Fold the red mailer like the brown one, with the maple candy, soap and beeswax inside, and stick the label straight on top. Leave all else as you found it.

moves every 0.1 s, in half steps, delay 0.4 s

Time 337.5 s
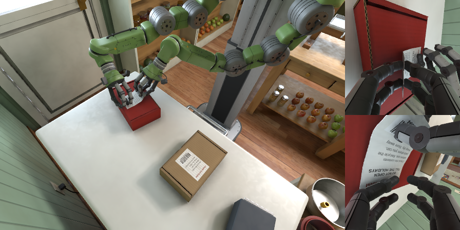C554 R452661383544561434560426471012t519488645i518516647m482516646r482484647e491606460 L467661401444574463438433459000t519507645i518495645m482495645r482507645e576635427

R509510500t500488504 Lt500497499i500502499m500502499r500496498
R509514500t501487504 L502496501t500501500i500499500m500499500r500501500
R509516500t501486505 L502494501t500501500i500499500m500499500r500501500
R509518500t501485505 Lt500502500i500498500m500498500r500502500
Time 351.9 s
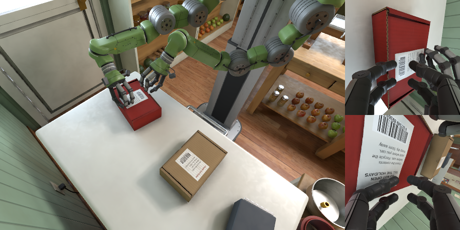C554 R453661384545563437563427472013t518487645i518516647m482516646r482484647e490605459 L475657406446575461440433456020t519518647i518482647m482481647r482518646e581636430

L498502499
L495504497
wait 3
Rt500465506 L475502495499502502500
L454506492
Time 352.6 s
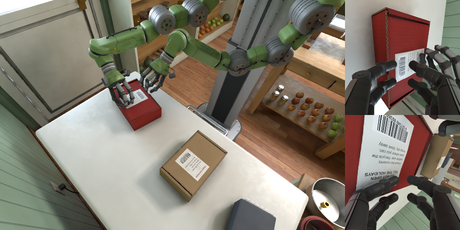C554 R453661384545563437563427472013t519487645i518516647m482516646r482484647e490605459 L475658406446575461440434456020t519518647i518482647m482481647r482518646e581636430

L461516492500502500500
L478522494
L490524494
R507524504 L494524494
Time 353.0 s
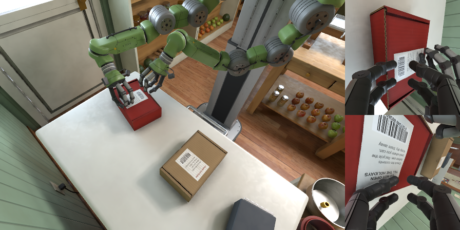C554 R453661384545563437563427472013t518486645i518516647m482516646r482484647e490605459 L473658405445574461440433457020t519518647i518482647m482481647r482518646e580635429

R505504503 L498516496
R501484510499500497500
R485484540501508489500 Li500497500m500497500
R470492570505516480500t501479501 Li500496501
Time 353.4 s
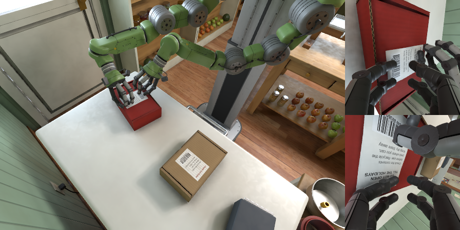C554 R453661384545563437563427472013t518487645i518516647m482516646r482484647e490605459 L467662404445574461439433457020t519518647i518482647m482481647r482518646e576634429

R464500588506520473500t501487500 Lm500496501
R464500592507520472500t501493500 L503506502i500495501m500495501
R465504586507518472500t500499500 Li500494501
R469504575505514475500t500504500 Lm500494501
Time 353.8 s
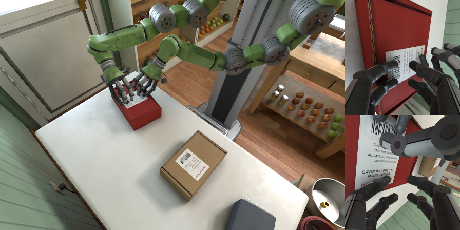C554 R452657387546562436559425470030t518470650i518516647m482516646r482484647e490603461 L466663403445574462439433457018t519518647i518485646m482484646r482518646e576634429

R483512546503508486500t500508500
R497520517502504497500t500512499 Li500494502m500494502
R505526503t500513498 Li500494502m500494502
R507526499t500510497 L503508499i500493502m500493502
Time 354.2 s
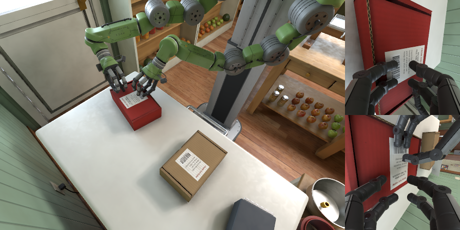C554 R443657404548555432538417459035t519464650i518516647m482516646r482484647e484602471 L466663403445574462439433457019t519518647i518484646m482484646r482518646e576634429

R507520499t500506498 L486508488
Rr500492502 L466506474i500493502
R509514496r500489503 L455508465
Rr500486504 L456508464
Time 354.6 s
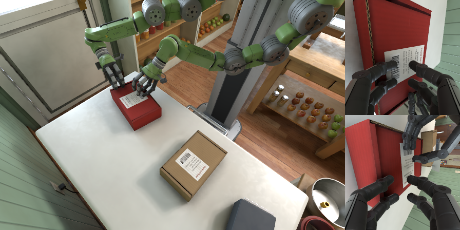C554 R440660411549553430531415457020t519480648i518516647m482516646r482488646e481603474 L466663403445574462439433457020t519518647i518483646m482483646r482518646e576634429

Rt499498501r500483505 L458510465
Rr500481506 L456510464
Rt499497501r500479506 L456510464
Rr500478506 L462510462
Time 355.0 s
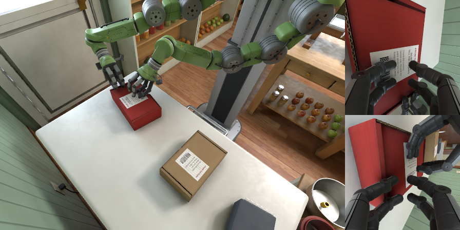C554 R440662411548554430532416457013t519486646i518516647m482516646r482494643e480604474 L460662400445574462439433457021t519518647i518481646m482481646r482518646e570629427

Rr500477505 L487510463
Rt500497500r500476505 L513512468m500496502
Rt501497501r500474505 L534512489
Rr500472505 L543512513i500495502
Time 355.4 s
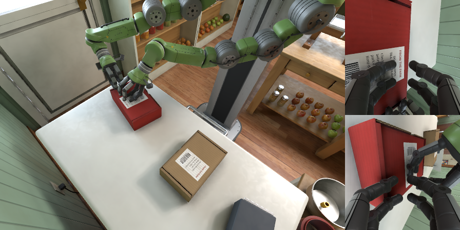C554 R440661411547554430532416457014t518486646i518516647m482516646r482493644e481604474 L450662393445574462439433457021t519518647i518481646m482481646r482518646e561620423

Rt501497501r500471505 L546512528
Rr500470505 L549512532
Rr500470505 L549512532
Rr500469505 L547512531m500495501
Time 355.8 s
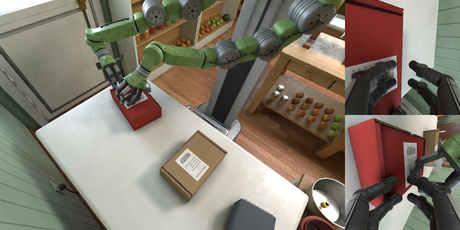C554 R440661411547554430532416456015t518485646i518516647m482516646r482492645e481604474 L451662388445574462440433457021t519518647i518481647m482481647r482518646e562621421

Rr500468504 L545512530
Rr500467504 L543512529
Rr500466504 L529512518
Rt499499500r500466504 L510510506i500493501
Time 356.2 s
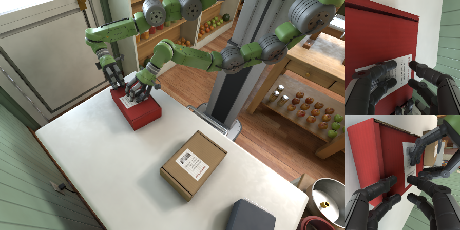C554 R440661411547554430532416456016t519484647i518516647m482516646r482490645e481604474 L461662394444574462440432457020t519518647i518482647m482482647r482518646e571630425

Rt499501500r500466504
Rr500465504 Lm500494501
Rt500501500 L499510502
Rr500464503 L490514513
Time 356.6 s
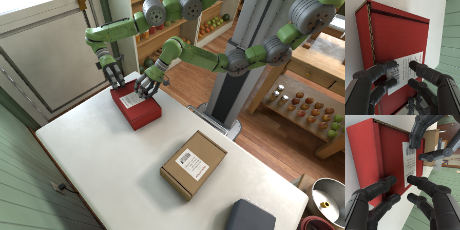C554 R440661411547554430532416457017t519482647i518516647m482516646r482488646e481604474 L469662400444574461440432457020t519518647i518483647m482482647r482518646e578635427

Rr500464503 L479516525i500493501
Rr500464503 L469516515
Rr500464502 L459514495i500492502
L454514476m500493502
L452514466i500492502
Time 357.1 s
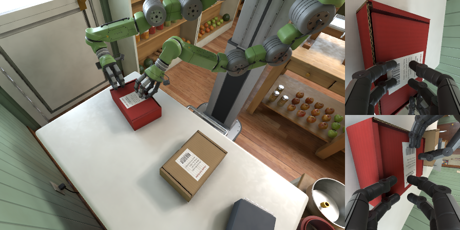C554 R440661411547554430532416457016t518483647i518516647m482516646r482487647e481604474 L469662401445574461440433457020t519518647i518482647m482482647r482518646e577634428

L453516462
Rr500464502 L453516462
L453516462i500493502
L456516464
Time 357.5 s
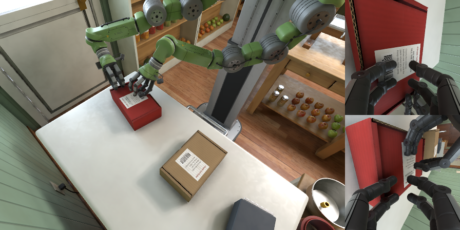C554 R440660410547554430533416457016t518483647i518516647m482516646r482485647e481604474 L461662401445574461440433457021t519518647i518482646m482482646r482518646e570629428

L477518464
L500520468i500493503
L522522489
L540524511
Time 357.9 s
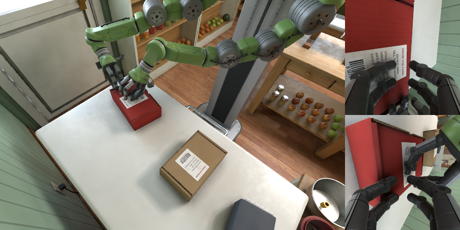C554 R440660410547554430533416457016t518483647i518516647m482516646r482485647e481604474 L451662395445574462439433457021t519518647i518481646m482481646r482518646e561620424

L548522525
L548522529
Rr500463503 L547522531m500492502
L548522529i500489502
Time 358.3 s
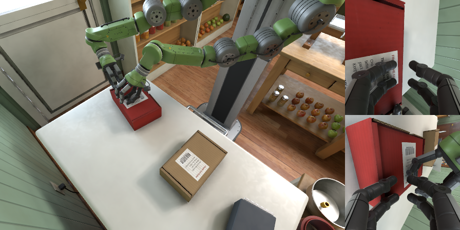C554 R440661410547554430533416457016t518483647i518516647m482516646r482486646e481604474 L450662390445574462440433457020t519518647i518483646m482482646r482518646e560619422

L548522529i500488502m500491502
Rr500463502 L543522529
Rr500463502 L527522517i500487502m500490502
L511520504i500487503
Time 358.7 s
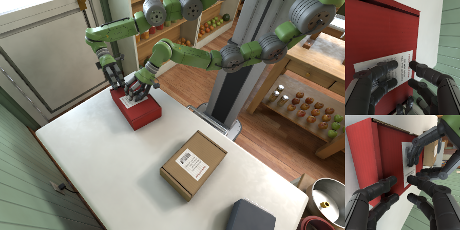C554 R440660410547554430533416457016t518483647i518516647m482516646r482486647e481603474 L460662396444574462440432457018t519518647i518484647m482483646r482518646e570628425

Rr500463502 L504520500i500486503m500489502
hold
R510520499 Li500485503m500488503
R510516499t500498500i500503500m500503500r500460501 L503518499t500503500i500482503m500485503r500503500
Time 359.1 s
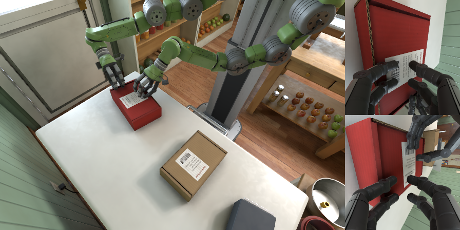C554 R440660410547554430533416457016t518483647i518516647m482516646r482485647e481604474 L468663401444573462440432457018t519518647i518484646m482484646r482518646e577634428

R509500500t500492500i500509500m500508501r500453499e504508500 L504502500t500508500i500475502m500478502r500508500
R507482504500500496500t500487500i500514500m500513500r500449496e513516505 L512484500t500512500i500468500m500472500r500512500e503504499
R506472522502502504500t500488500i500512500m500512500r500455495 L528472495i500470499m500473499
R505468544506506515500i500508500r500465495 L548468493i500478498m500481498
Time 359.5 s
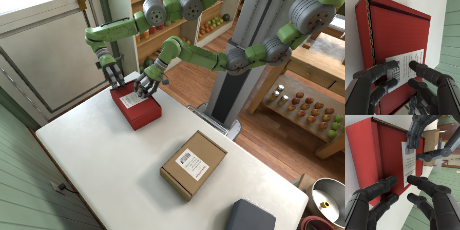C554 R440660410547554430533416457017t518483647i518516647m482516646r482484647e481603474 L468663401444574462440432457019t519518647i518484646m482483646r482518646e577634428

R505464560506508522500r500474496e555530536 L562462492m500495499e520510497
R504466566506510526500r500486497 L572460490i500501500m500510500
R502466565508510527500r500507501 L577460486i500514501m500514501
R501468563509510528500r500527503 L576464483i500517501m500512501
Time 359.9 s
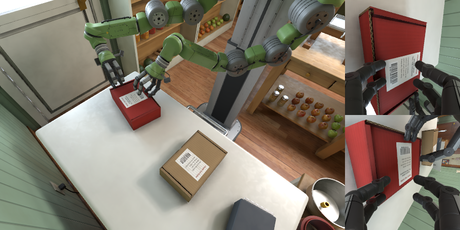C554 R440655413545557431535418455042t518470647i518529647m482528647r482455647e484606475 L471658400445574462439433457055t519530647i518459647m482458647r482529647e578635428

R499472559509508528500r500529503 L574466482i500513500
R498474556509508526500r500522501 L572468483i500507500m500503500
R499482538506506517500 L548478488
Rr500505500 L520492497
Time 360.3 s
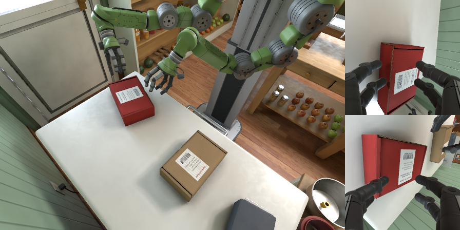C554 R439649427526567431546428448046t518469647i518531647m482531647r482441645e497612484 L485650398445574462440433457056t519531647i518459647m482464647r482531646e588639427

Li500501500
hold
hold
hold
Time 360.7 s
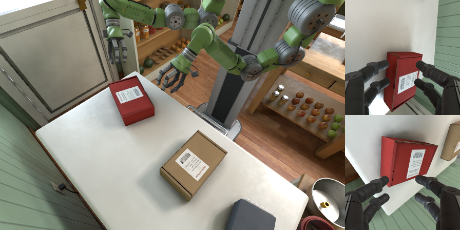C554 R438644437511574434554440441046t518469647i518531647m482531647r482467647e505615488 L497645395445574462439433457047t519531647i518468647m482469647r482531646e596640426

L506496501
L509496500
L508498502
hold
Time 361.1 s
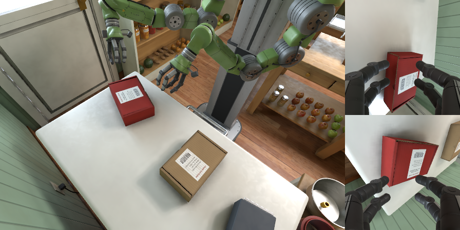C554 R437645436512574434553439441046t518469647i518531647m482531647r482468647e505615488 L497645395445574462439433457046t519531647i518469647m482469647r482531646e596640426

hold
hold
hold
hold
